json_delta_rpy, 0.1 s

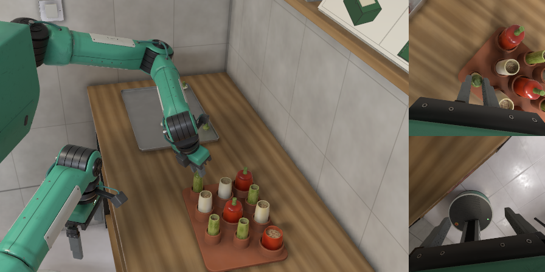R 396 -151 1040, 0 0 -100, 0 -100 0, 110. L 579 227 968, 19 31 -93, 84 -54 -1, 22. Base. Camera 767 -844 1854, -13 81 -57, 98 19 5

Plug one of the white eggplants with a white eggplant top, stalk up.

{"left": {"position": {"x": -2.0, "y": 3.5, "z": 13.0}}}
